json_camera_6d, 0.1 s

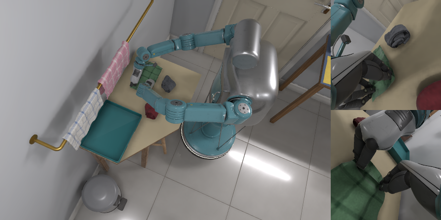R -194 -163 1580, -22 34 91, -38 84 -40, 0, tips 15 37 126, 21 49 125, 4 49 126. L -111 -125 1572, -23 31 92, -38 84 -38, 0, tips 14 -41 126, 21 -50 125, 4 -48 126. Base. Camera 2213, 10 -40 -91
{"right": {"position": [-0.194, -0.163, 1.580], "rotation": [0.900, 0.433, 0.057, -0.377, 0.835, -0.401], "gripper": 0.000, "thumb": [0.015, 0.037, 0.126], "index": [0.021, 0.049, 0.125], "middle": [0.004, 0.049, 0.126]}, "left": {"position": [-0.111, -0.125, 1.572], "rotation": [0.896, 0.438, 0.076, -0.379, 0.843, -0.381], "gripper": 0.000, "thumb": [0.014, -0.041, 0.126], "index": [0.021, -0.050, 0.125], "middle": [0.004, -0.048, 0.126]}, "base": [0.000, 0.000, 0.000]}

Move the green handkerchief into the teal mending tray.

{"right": {"position": [-0.195, -0.163, 1.580], "rotation": [0.900, 0.433, 0.057, -0.376, 0.835, -0.401], "gripper": 0.000, "thumb": [0.016, 0.053, 0.121], "index": [0.020, 0.040, 0.122], "middle": [0.005, 0.043, 0.124]}, "left": {"position": [-0.111, -0.125, 1.572], "rotation": [0.896, 0.437, 0.076, -0.379, 0.843, -0.381], "gripper": 0.000, "thumb": [0.016, -0.055, 0.121], "index": [0.020, -0.041, 0.122], "middle": [0.005, -0.043, 0.124]}, "base": [0.000, 0.000, 0.000]}
